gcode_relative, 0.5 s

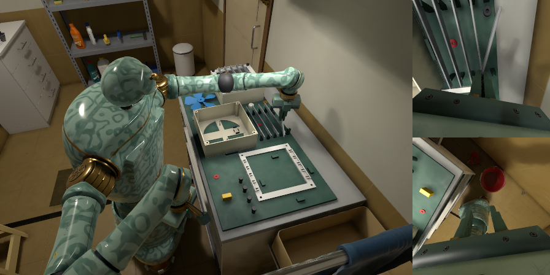R 387 -251 993, 0 -1 -100, -17 -98 1, 38. L 656 350 924, 1 1 -100, 99 14 1, 3. Base. Camera 549 -506 1659, -20 65 -73, 97 25 -4

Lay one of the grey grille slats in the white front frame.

T2 G91 G1 X-1.5 Y-130.3 Z-5.8 A1.1 B-0.2 C-37.0 S0.0
